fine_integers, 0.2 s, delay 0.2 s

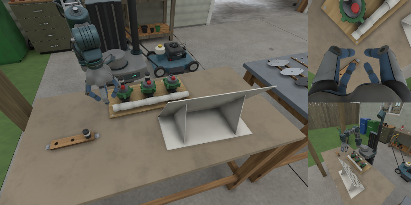R 479 -79 172, -1 1 -100, 100 4 -1, 43, tips 0 -31 157, 32 0 157, 0 31 157, -31 0 157. Base. Camera 1021 -12 647, -67 19 -72, 28 96 -1
47892,-7917,17179,-21719,-22547,25,4309,0,-3093,15740,3153,0,15710,0,3117,15723,-3136,0,15709,0,0,0

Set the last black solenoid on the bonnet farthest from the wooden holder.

52728,-15769,13107,-16130,-26946,-14,4373,0,-3092,15704,3164,0,15705,0,3170,15719,-3167,0,15699,4,2,-4
